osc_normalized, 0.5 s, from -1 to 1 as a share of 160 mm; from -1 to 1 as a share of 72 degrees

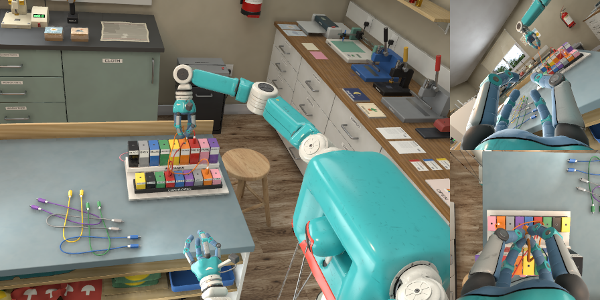R 386 -609 238, -2 44 -90, 72 -62 -31, 3, tips 0 -8 122, 14 0 123, 0 8 122, -5 0 121. L 416 -154 184, 7 -96 26, -100 -7 0, 30, tips 0 22 123, 22 0 123, 0 -21 123, -21 0 123. Base. Camera 672 727 1123, -26 -78 -56, -96 23 12

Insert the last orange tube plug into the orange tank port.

[-0.120, -0.686, -0.235, -0.276, -0.013, -0.011, 1.00, -0.006, -0.005, 0.018, 0.007, 0.000, 0.044, -0.006, 0.006, 0.031, 0.001, 0.000, 0.000, 0.002, 0.004, -0.003, 0.000, 0.000, 0.000, 0.51, 0.000, 0.000, 0.000, 0.000, 0.000, 0.000, 0.000, 0.000, 0.000, 0.000, 0.000, 0.000, 0.000, 0.000, 0.000]
